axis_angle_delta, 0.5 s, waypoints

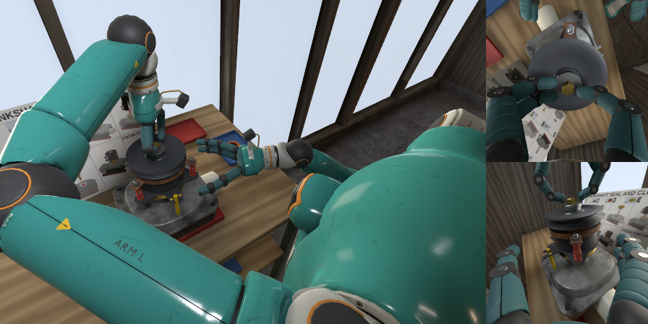R 423 37 228, 63 77 -10, 76 -64 -10, 126, tips 0 -82 142, 12 80 143, -12 80 143. L 503 102 280, -1 0 -100, -74 67 1, 25, tips 0 22 130, 12 -21 131, -12 -21 131. Base. Camera 72 326 708, 44 -55 -71, -74 -67 7

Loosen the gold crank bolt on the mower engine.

right position: 0.0 0.0 0.0; thumb: 0.0 0.1 0.0; index: 0.0 0.0 0.0; middle: 0.0 0.0 0.0
left position: -0.4 0.2 -0.1; rotation: 0.03 0.03 1.00 0.6; gripper: 2.6; thumb: 0.0 0.0 0.0; index: 0.0 0.0 0.0; middle: 0.0 0.0 0.0
base: 0.0 0.0 0.0
